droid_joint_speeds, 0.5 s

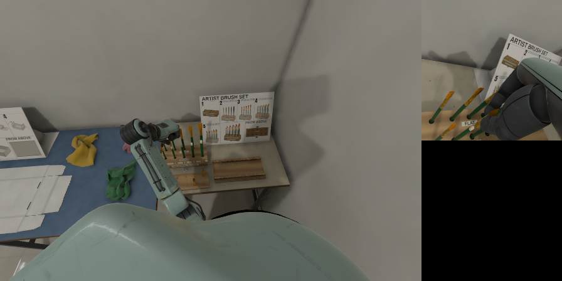R joints -75 21 105 -37 -103 51, 336 504 1001, 5 2 -100, 99 13 6, 0, tips 19 45 149, 22 67 150, 8 54 79, -14 50 70. Torso joints 707. Base. Head 40 54. Camera 86 47 1677, 45 37 -81, 64 -77 0

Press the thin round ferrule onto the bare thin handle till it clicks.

[-0.02, -0.03, -0.01, -0.03, 0.05, 0.03, 1.00, 0.000, 0.000, 0.000, 0.000, 0.000, 0.000, 0.000, 0.000, 0.000, 0.000, 0.000, 0.000, 0.000, 0.000, 0.000, 0.000, 0.00, 0.00]
